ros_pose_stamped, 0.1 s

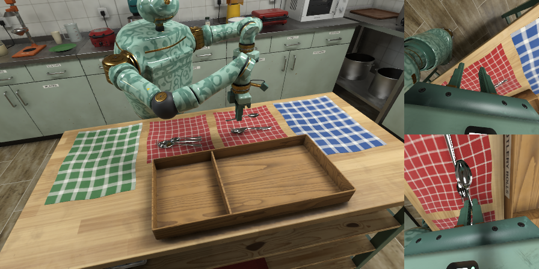R 550 -41 110, -1 1 -100, 74 -67 -1, 6. L 430 209 160, 0 0 -100, 100 -3 0, 34. Base. Camera 896 -669 606, -51 58 -63, 78 62 -6
right_pose: {position: {x: 0.5503, y: -0.0412, z: 0.1097}, orientation: {x: -0.913, y: -0.408, z: 0.004, w: 0.005}}
right_gripper: {position: 0.0060}
left_pose: {position: {x: 0.4298, y: 0.2090, z: 0.1602}, orientation: {x: 0.716, y: 0.698, z: -0.003, w: 0.001}}
left_gripper: {position: 0.0344}
base: {forward: 0.0000, left: 0.0000, turn_left: 0.000}

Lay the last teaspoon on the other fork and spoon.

right_pose: {position: {x: 0.5576, y: -0.0083, z: 0.1045}, orientation: {x: -0.910, y: -0.415, z: 0.002, w: 0.008}}
right_gripper: {position: 0.0000}
left_pose: {position: {x: 0.4297, y: 0.2087, z: 0.1603}, orientation: {x: 0.716, y: 0.698, z: -0.003, w: 0.000}}
